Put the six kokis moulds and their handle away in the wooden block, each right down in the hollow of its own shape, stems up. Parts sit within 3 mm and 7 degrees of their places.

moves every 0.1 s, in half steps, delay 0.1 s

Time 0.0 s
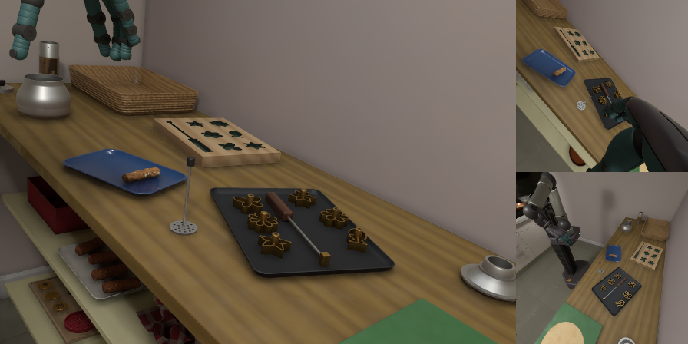C520 R448524395500600500555500583096t515488623i521606624m504606625r487607622l472604602e356452401

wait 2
Ri501500500r500489501l500498501
Ri502500500m501500500r500458494l502476507
Ri502500500m502500500r502437467l506446496
Rm502500500r503450448l507439468
Rr502478457l505462455
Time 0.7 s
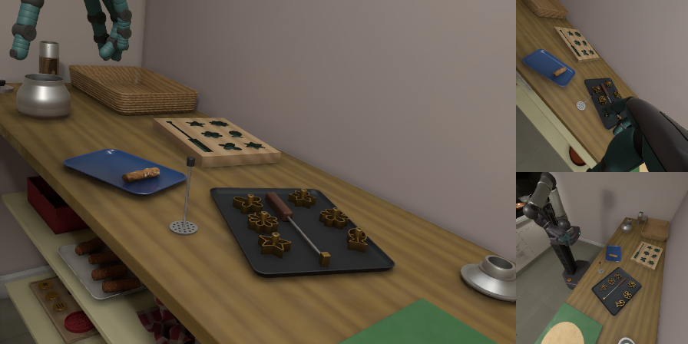C520 R448524395500600500555500583096t515488623i523605624m505606625r488561613l474576609e356452401

Rl501489465
Rl500501487
Rr500500498l501500496
Rr500500498l501500498 B501497498
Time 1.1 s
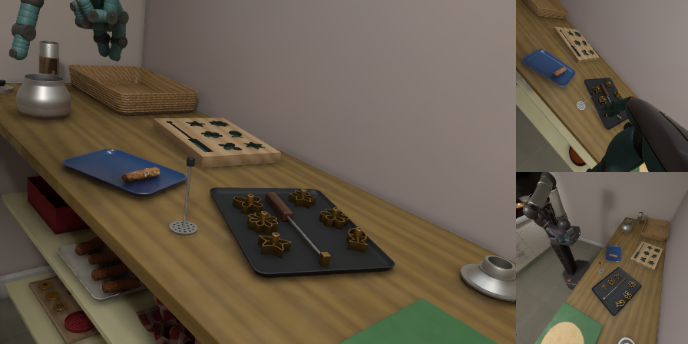C520 R448524395500600500555500583096t515488623i523606624m506606625r490540570l478538563e356452401

Rr500500498 B505488493
Rr500500498 B509476486
Rl500501499 B514464478
B517454472
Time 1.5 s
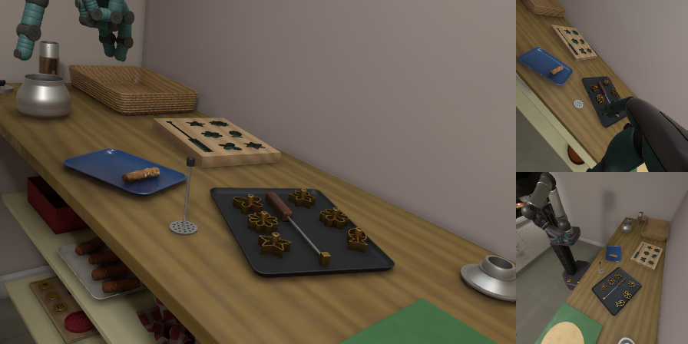C520 R452523392500600500557500582096t515488623i523606624m506606625r490539568l479538561e361452400

Rr500501499l500501499 B520446468
B521440465
B522437462
B522437462
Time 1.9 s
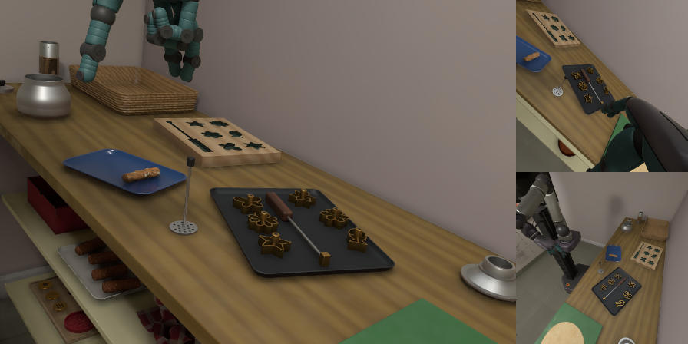C520 R475524377500600500564500577096t515488623i523606624m506606625r490540567l479539560e384452393

B521440463
B519445467
B517452471
R496498500 B514461476
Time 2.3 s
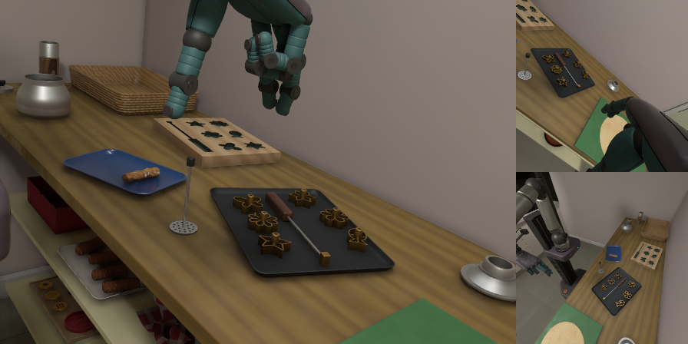C520 R499524356500600500572500569096t515488623i523606624m506606625r490540566l479539560e411452382

B511472482
B507484490
hold
hold
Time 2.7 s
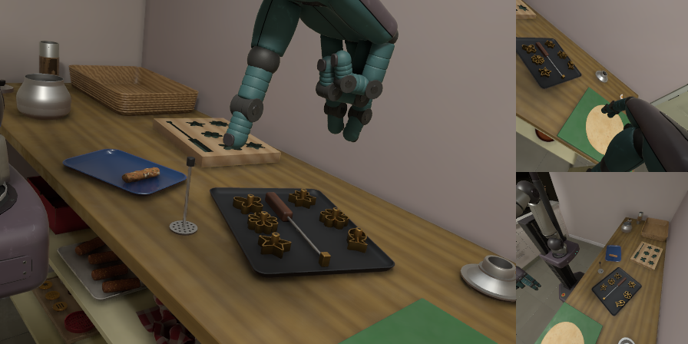C520 R511524344500600500576500565096t515488623i523606624m506606625r490540566l479539560e423452375

hold
hold
hold
hold
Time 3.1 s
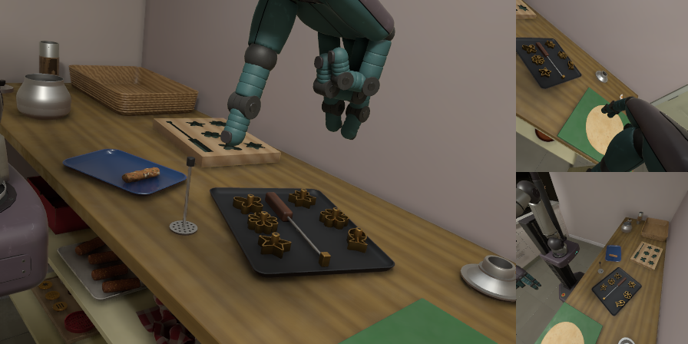C520 R510524345500600500576500566096t515488623i523606624m506606625r490540566l479539560e423452375

hold
hold
R502508522t500509501i500488501m500491500
R505518547500496500500t500512501i500485501m500488500
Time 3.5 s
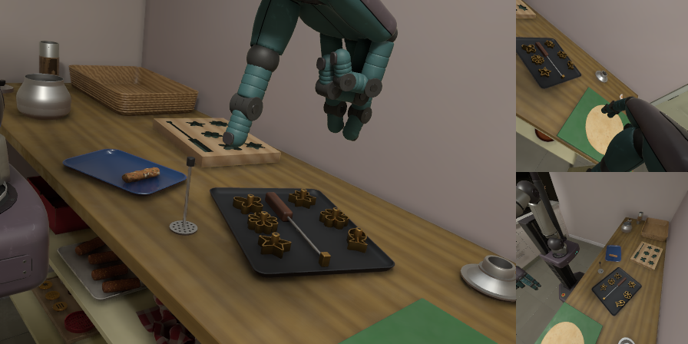C520 R510524344500600500576500565096t515488623i523605624m506606625r490540566l479539560e423452375

R510528573500484500500t500514501i501487500m500488500
R512532586500468500500t500512500i501489500m500488500
R513534589500458500500t500513500i500488500m500488500
R512534590500452500500t500512500i500489500m500488500
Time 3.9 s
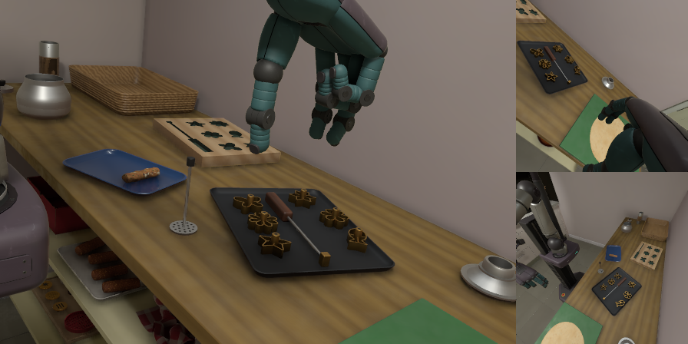C520 R511527354500600500571500571072t515503624i524588625m506592625r490540566l479539560e422452376

R512532586500450500500t500510500i500495500m500490500
R511532583500450500500t500503500i500497500m500495500
R510530579500450500500t500502500m500497500
R509530576500450500500t500504499i500496499m500497499r500500499l500500499
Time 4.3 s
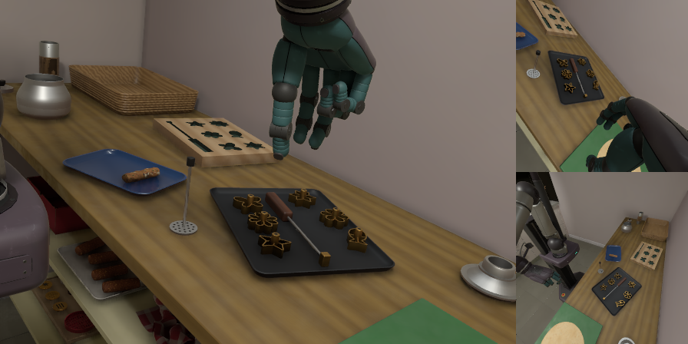C520 R513533370500600499546501589048t515515624i524578625m506578625r490540566l479539560e427453374

R509528576500450500500t500501500i500499500m500499500
R510530575500450500500t500506500i500497500m500496500r500500499
R510528575500450500500t500499500i500501500m500501500r500500501
R509528572500450500500i500501500m500501500
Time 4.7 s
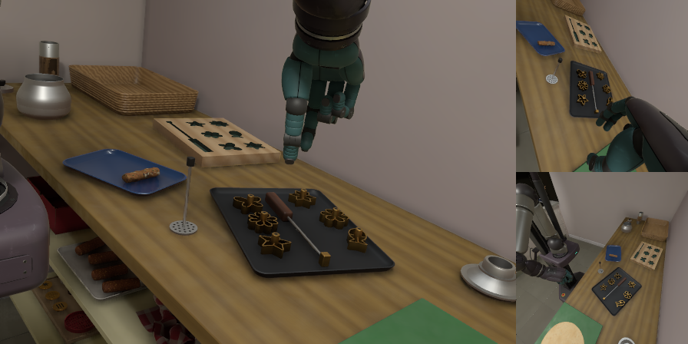C520 R515538382500600499519501598041t515519624i524575625m506575625r490540566l478539559e433453372

R509526570498450499500t500497500
R507528569498450499500
R509526570500450500500
R507526569500450500500r500500499
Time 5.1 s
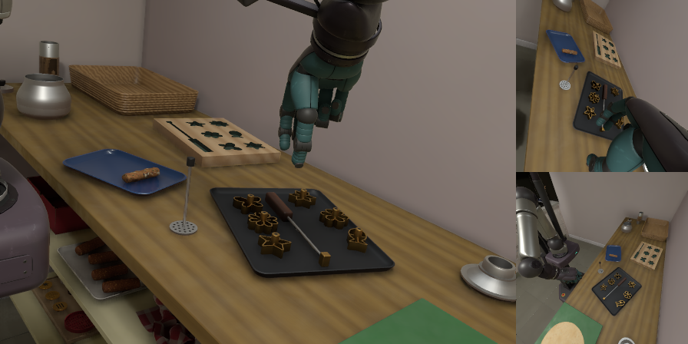C520 R517543394500600498490502599045t515517624i524576625m506577625r490540567l478539559e442455372

R508524568500450500500
R508524568500450500500
R508526568500450500500
R508526568500450500500
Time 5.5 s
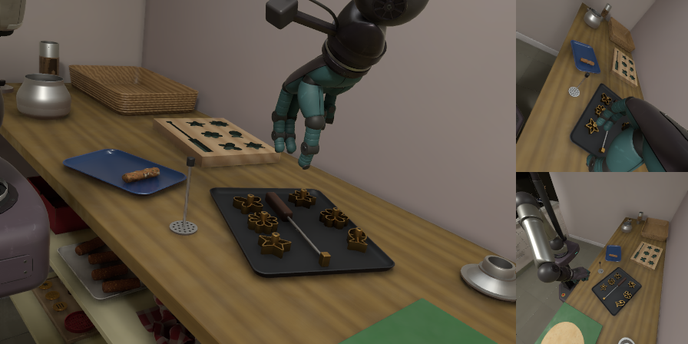C520 R518547405500600498462502593045t515517624i524576625m506577625r490540566l478539559e452458372

R506526567501450498500
R506524567501450498500
R506524567499450497500
R508526568498450499500
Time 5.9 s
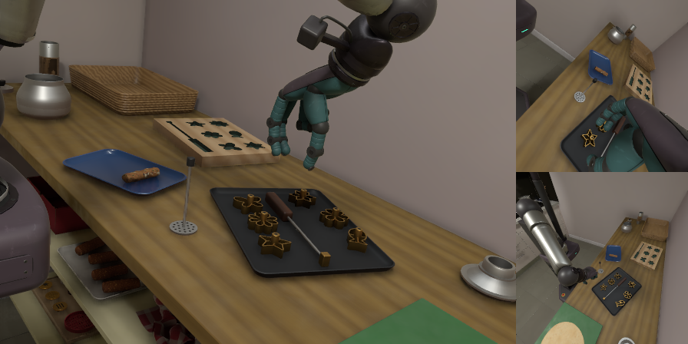C520 R520552416502600498438503578045t515517624i524576625m506577625r490540566l478539559e462462375

R508526568498450499500
R508526568500450500500
R506526567501450498500
R508526568501450498500
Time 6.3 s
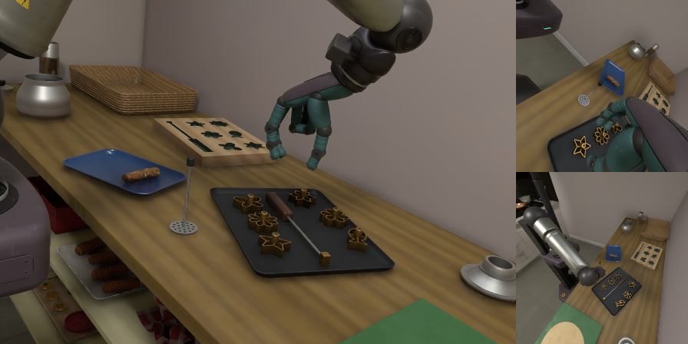C520 R521556428502600498418503557045t515517624i524576625m506577625r490540566l478539559e471468380

R507526569501450498500
R507526569500450500500
R509528572500452500500
R508528574501452498500
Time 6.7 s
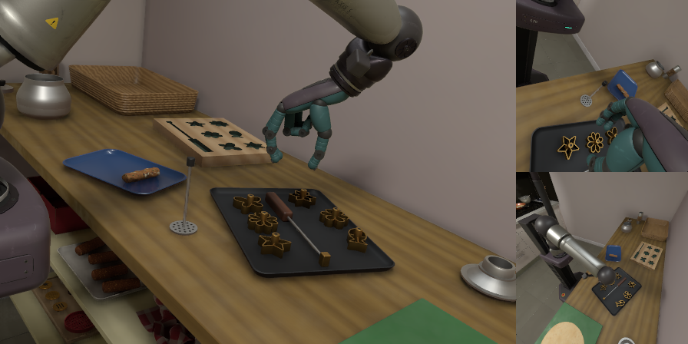C520 R523560439503600499405504532045t515517624i524576625m506577625r490540566l478539559e480475388

R510528575501450498500
R507528576501450498500
R508530578501450498500
R508534578499450497500
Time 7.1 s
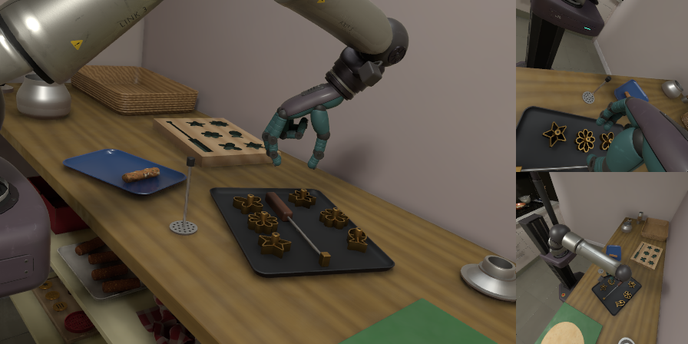C520 R524565452504600500400504504045t515517624i524576625m506577625r490540566l478539559e486485398

R509538581499450497500
R509540581501452498500
R509544572501458498500
R506544556500466500500
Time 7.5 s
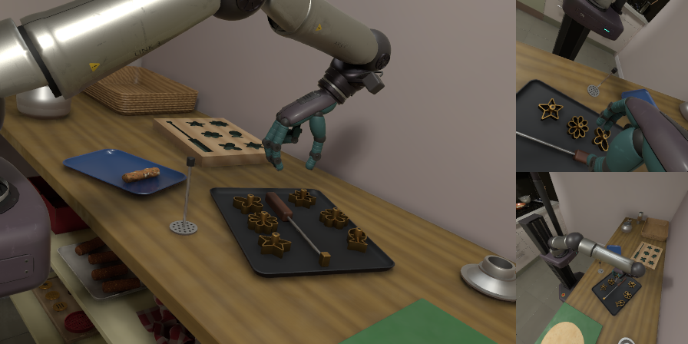C520 R526571464505600501402505479045t515517624i524576625m506577625r490540566l478539559e490498412

R502532533
R501516513500490500500
R499504502
hold
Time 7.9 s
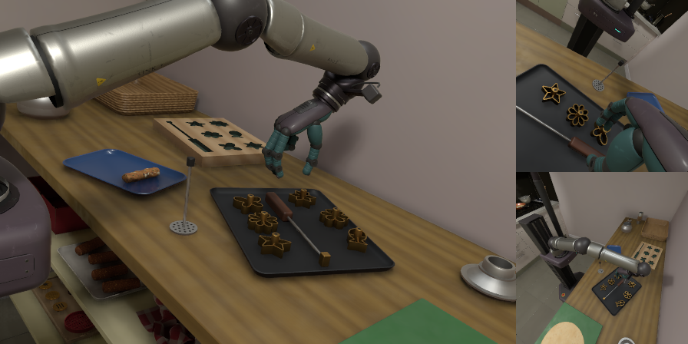C520 R527577471504600502406505465045t515517624i524576625m506577625r490540566l478539559e490508421

hold
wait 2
R500496496
hold
hold
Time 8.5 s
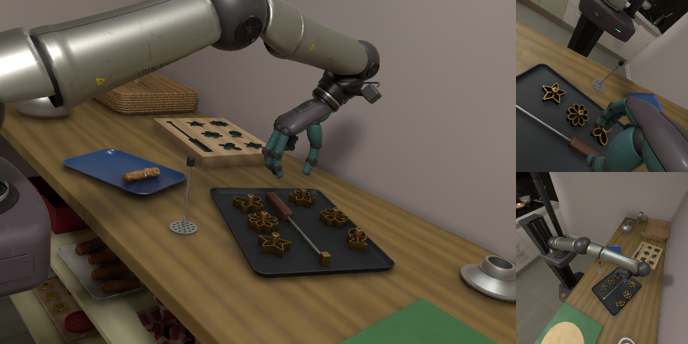C520 R527577471504600502407505465045t515517624i524576625m506577625r490540566l478539559e490508421

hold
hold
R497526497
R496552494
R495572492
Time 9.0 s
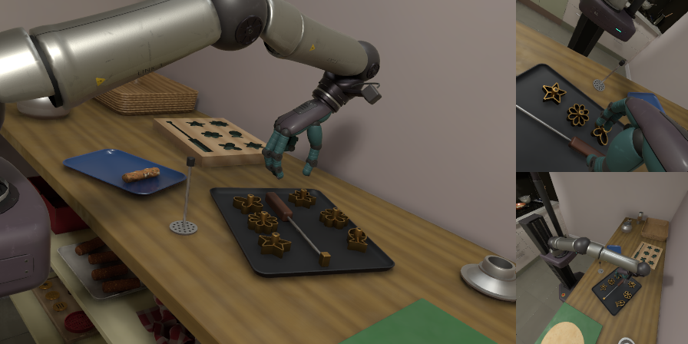C520 R527578471505600502407505465045t515517624i524576625m506577625r490540566l478539559e490508421

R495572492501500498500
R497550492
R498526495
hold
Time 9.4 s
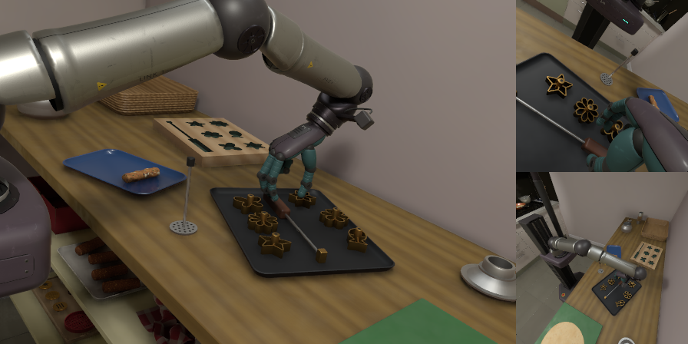C520 R526589470505600502407506465045t515517624i524576625m506577625r490540566l478539559e491511421

hold
hold
R494498515
R488496530
R484494541499500502500
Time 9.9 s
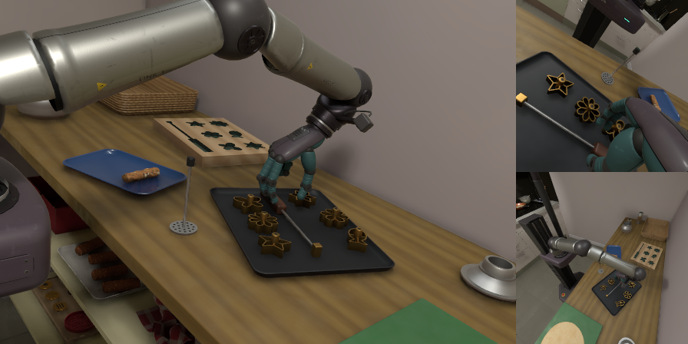C520 R526589470505600502407506465045t515517624i524576625m506577625r490540566l478539559e492511421

R484494541
R488494530
hold
hold
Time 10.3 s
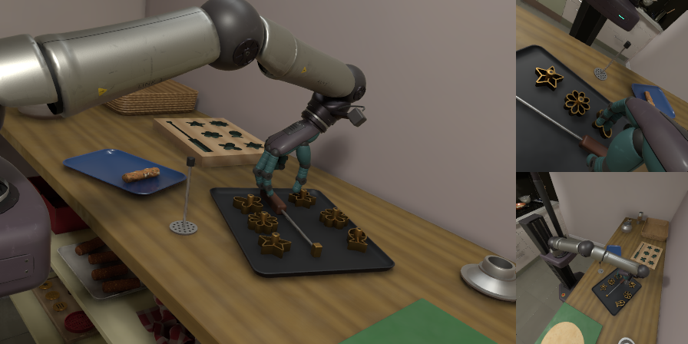C520 R524589477504600501407505465045t515517624i524576625m506577625r490540566l478539559e490516426

hold
R499500497
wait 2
R500510496t500505500i500495500m500495500
R500520496
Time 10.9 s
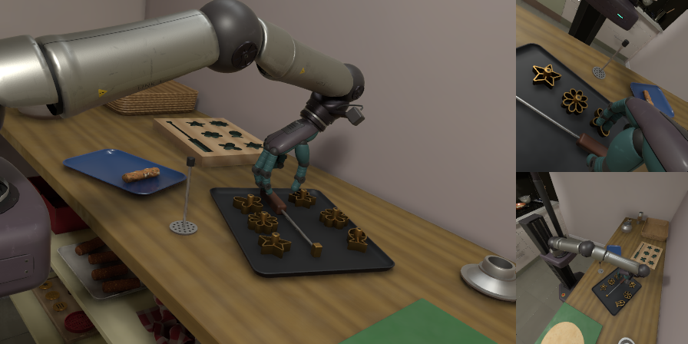C520 R524589478505600502407505465045t515517624i524576625m506577625r490540566l478539559e490516426

R500532496t500505500i500495500m500495500
R499534497503502499500t500504500i500495500m500495500
R499530497t500504500i500496500m500495500
R499520497t500504500i500495500m500495500
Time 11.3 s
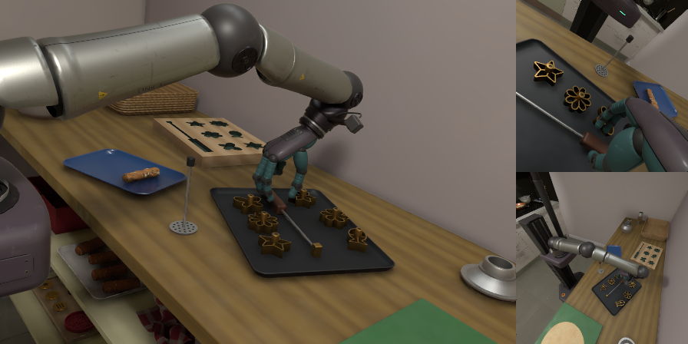C520 R524593478505600502406505465033t515522624i524570625m506571625r490540566l478539559e490518426

R499510497500500500500t500504500i500495500m500495500
R499504497t500504500i500495500m500495500
Rt500504500i500495500m500495500
Rt500504500i500495500m500495500
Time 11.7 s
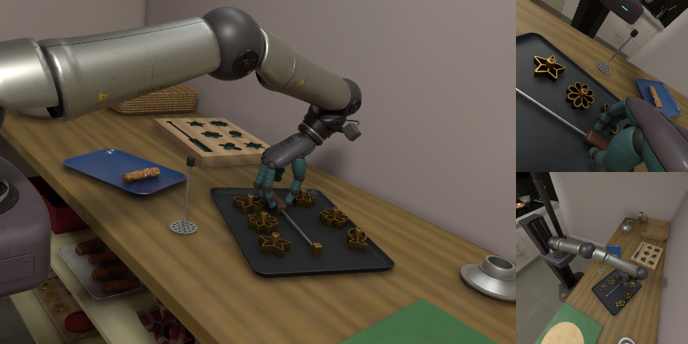C520 R524596478505600502406505465022t515527624i524564625m506564625r490540566l478539559e491519426

Rt500501500i500499500m500499500
Rt500507498i499498499m500498498r500500499
Rt501514496i499495498m500495497r500500497l501500497
R499496497t501518494i499492497m500493496
R499494497t501516495r500500497
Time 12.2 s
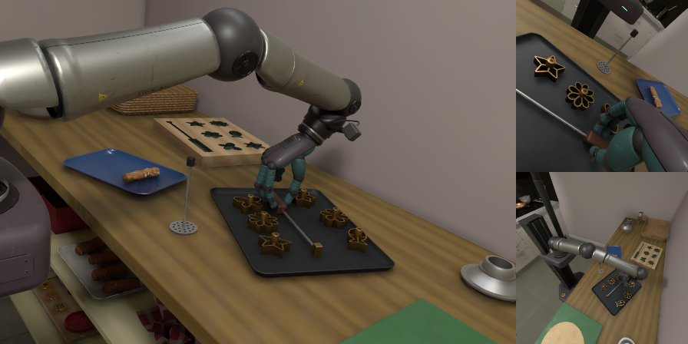C520 R524596478505600502406505465018t515529624i524562625m506562625r490540565l479539558e491519426

R499486497t501516495i498491497m500492497r500500497l501501498
R498466499l501501498
R496446505r500500497l500500498
R486430518500502500500l500500498
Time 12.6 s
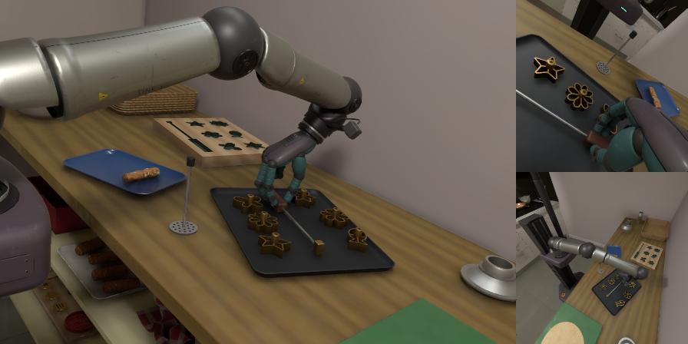C520 R524594478505600502406505465017t515530624i523562625m507562625r490540561l479540555e490518426

R474426533500508500500r500501497l500500498
R466440543500520500500
R466456545500534500500r500501498l500501498
R468472543501544503500
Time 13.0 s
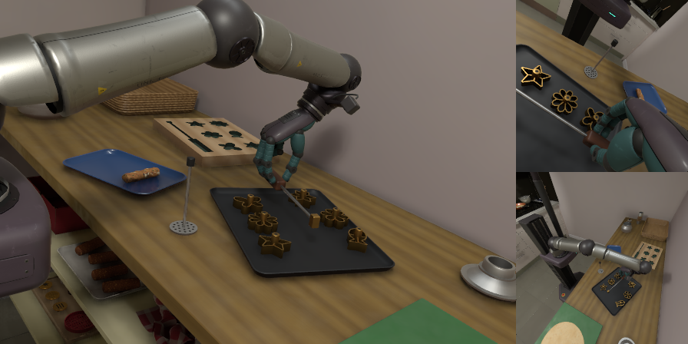C520 R521583482505600502405505469017t515530624i523562625m507562625r490541558l479540553e488515428

R469480542501548503500
R471484540501550503500r499501499l500501499
R471486540501550503500
R472488539501550503500
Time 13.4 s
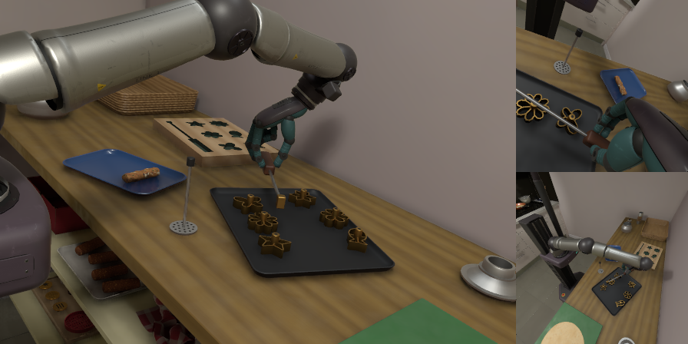C520 R516580489504600500401504491017t515530624i523562625m507562625r490541557l478541551e487512427

R472490539503550503500t502516496r500502499
R473492537503550503500
R474494535503550503500
R474494535501550503500
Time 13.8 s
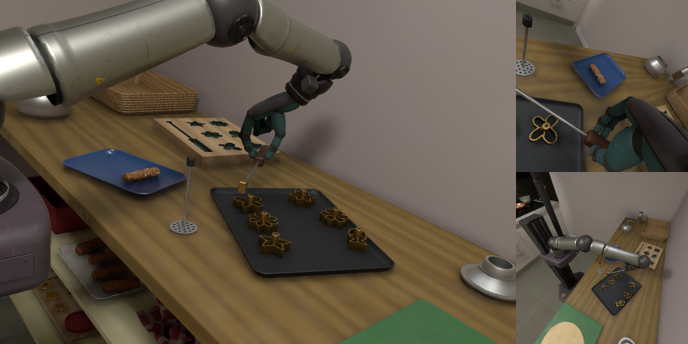C520 R511578497503600500403503523017t515530624i523562625m507562625r490543556l478542551e487507425

R474494535502550501500
R474494535502550501500
R474496533504550501500
R476498534504550501500
